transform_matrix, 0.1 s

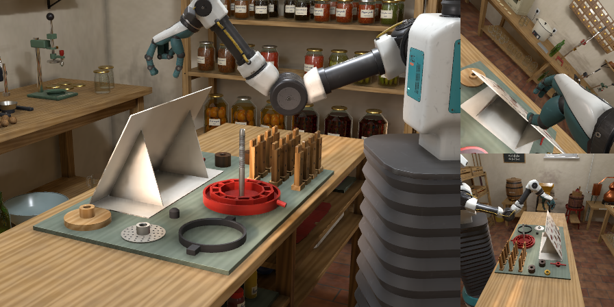R 630 -331 358, 7 -5 -100, 94 -32 9, 45, tips 15 17 124, 24 77 125, 6 77 125, -10 40 67, -21 39 60. Base. Camera 581 1350 639, -7 -95 -29, -100 7 0
matrix: 0.321 0.944 0.074 0.630 0.947 -0.318 -0.048 -0.331 -0.021 0.085 -0.996 0.358; gripper: 0.045; thumb: 0.015 0.017 0.124; index: 0.024 0.077 0.125; middle: 0.006 0.077 0.125; ring: -0.010 0.040 0.067; little: -0.021 0.039 0.060
base: 0.000 0.000 0.000

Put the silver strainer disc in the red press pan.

matrix: 0.279 0.955 0.096 0.616 0.959 -0.282 0.016 -0.282 0.043 0.087 -0.995 0.333; gripper: 0.046; thumb: 0.015 0.016 0.124; index: 0.024 0.078 0.125; little: -0.020 0.039 0.059
